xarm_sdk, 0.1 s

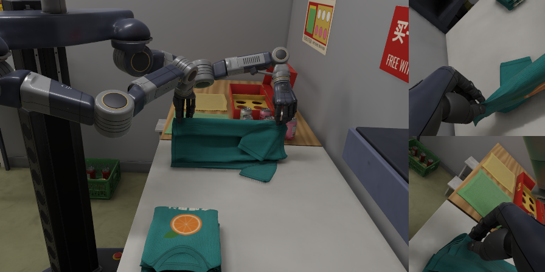R 155 351 965, 0 -1 -100, -70 72 0, 0, tips 16 38 125, 22 53 126, 7 52 127, -13 48 122, -27 49 110. L 419 605 964, 4 4 -100, -70 72 0, 0, tips 15 -40 125, 21 -54 126, 3 -52 126, -13 -47 122, -27 -49 109. Base. Camera 958 -424 1420, -60 68 -42, 74 67 4
right.set_servo_cartesian([155.1, 351.0, 964.9, -179.8, -0.3, -135.7])
right.set_gripper_position(0)
right.move_thumb(15.5, 37.9, 125.3)
right.move_index(22.0, 52.6, 126.1)
right.move_middle(7.1, 52.3, 127.0)
right.move_ring(-12.6, 47.7, 122.0)
right.move_little(-27.2, 49.4, 109.6)
left.set_servo_cartesian([418.5, 604.7, 964.1, -179.9, 3.2, -135.7])
left.set_gripper_position(0)
left.move_thumb(14.7, -39.5, 125.2)
left.move_index(21.0, -54.5, 126.3)
left.move_middle(3.2, -52.0, 126.1)
left.move_ring(-12.5, -46.9, 121.7)
left.move_little(-27.2, -49.1, 109.3)
base.move(0.0, 0.0, 0.0)

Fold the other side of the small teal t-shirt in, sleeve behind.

right.set_servo_cartesian([155.6, 351.0, 959.8, -180.4, -0.1, -135.7])
right.set_gripper_position(4)
right.move_thumb(20.6, 81.7, 100.3)
right.move_index(18.4, 28.7, 114.1)
right.move_middle(4.7, 36.8, 118.6)
right.move_ring(-12.6, 47.6, 121.8)
right.move_little(-27.1, 49.4, 109.6)
left.set_servo_cartesian([418.6, 604.8, 959.2, -180.1, 3.1, -135.7])
left.set_gripper_position(2)
left.move_thumb(20.6, -82.0, 100.5)
left.move_index(19.1, -30.2, 114.2)
left.move_middle(4.9, -39.2, 118.5)
left.move_ring(-12.5, -47.2, 121.7)
left.move_little(-27.6, -49.4, 109.3)
base.move(-0.1, -0.1, 0.0)
